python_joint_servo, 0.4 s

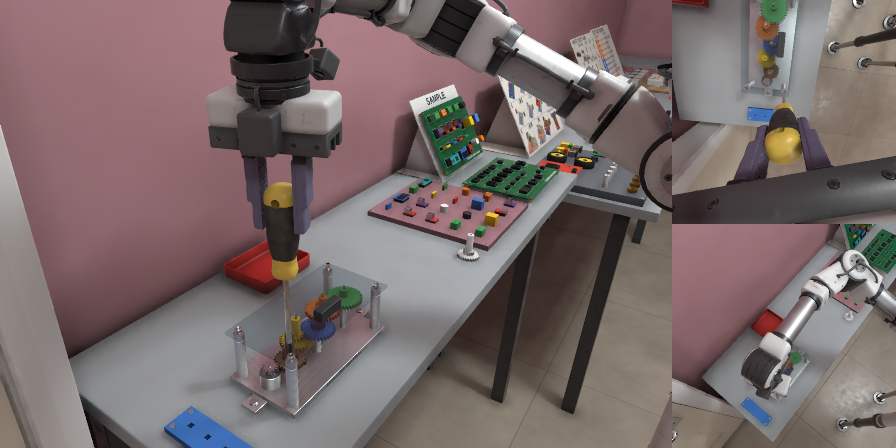R joints -20 114 -81 92 -65 98 -13, 411 473 1059, 0 -2 -100, -78 -62 1, 31. Torso joints 590. Base. Camera 12 692 1275, 73 -52 -44, -58 -82 1
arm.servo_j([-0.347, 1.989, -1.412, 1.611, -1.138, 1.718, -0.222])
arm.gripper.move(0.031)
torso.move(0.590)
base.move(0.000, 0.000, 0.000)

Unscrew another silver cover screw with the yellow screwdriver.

arm.servo_j([-0.343, 1.998, -1.422, 1.608, -1.125, 1.710, 0.752])
arm.gripper.move(0.022)
torso.move(0.591)
